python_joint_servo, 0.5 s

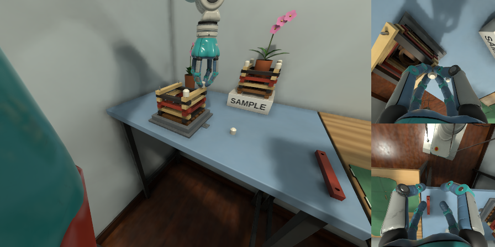R joints 110 38 -94 124 101 -66 44, 301 -59 164, 1 0 -100, 50 86 1, 44, tips 0 -28 123, 28 0 123, 0 29 123, -28 0 123. L joints 99 68 -107 96 -73 66 52, 488 327 132, 0 0 -100, 98 19 0, 13, tips 0 11 122, 12 0 123, 0 -15 123, -13 0 123. Torso joints 432. Base. Head 45 33. Camera 140 63 245, 59 59 -54, 71 -71 0
right.servo_j([1.924, 0.664, -1.637, 2.173, 1.771, -1.148, 0.771])
right.gripper.move(0.044)
right.move_thumb(0.000, -0.028, 0.123)
right.move_index(0.028, 0.000, 0.123)
right.move_middle(0.000, 0.029, 0.123)
right.move_ring(-0.028, 0.000, 0.123)
left.servo_j([1.721, 1.180, -1.868, 1.677, -1.282, 1.156, 0.911])
left.gripper.move(0.013)
left.move_thumb(0.000, 0.011, 0.122)
left.move_index(0.012, 0.000, 0.123)
left.move_middle(0.000, -0.015, 0.123)
left.move_ring(-0.013, 0.000, 0.123)
torso.move(0.432)
base.move(0.000, 0.000, 0.000)
head.move(0.786, 0.575)

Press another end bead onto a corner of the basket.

right.move_index(0.029, 0.000, 0.123)
right.move_ring(-0.029, 0.000, 0.123)
left.servo_j([1.722, 1.181, -1.868, 1.678, -1.283, 1.156, 0.912])
left.gripper.move(0.043)
left.move_thumb(0.000, 0.027, 0.123)
left.move_index(0.028, 0.000, 0.123)
left.move_middle(0.000, -0.031, 0.123)
left.move_ring(-0.029, 0.000, 0.123)
